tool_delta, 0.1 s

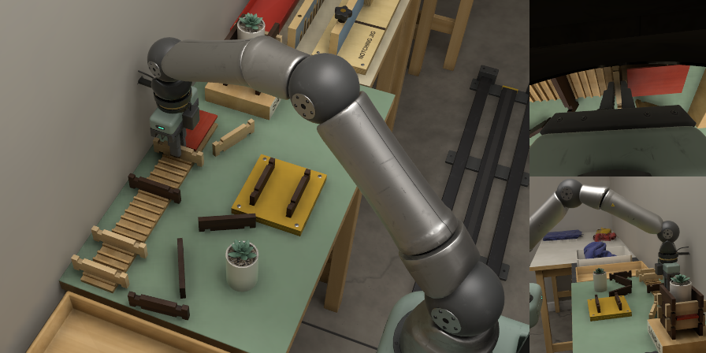R -145 1095 1019, 0 100 0, 38 0 93, 11. Camera 1135, 2 76 65, 100 -2 0

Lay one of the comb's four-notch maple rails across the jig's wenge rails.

R500500500500500500490
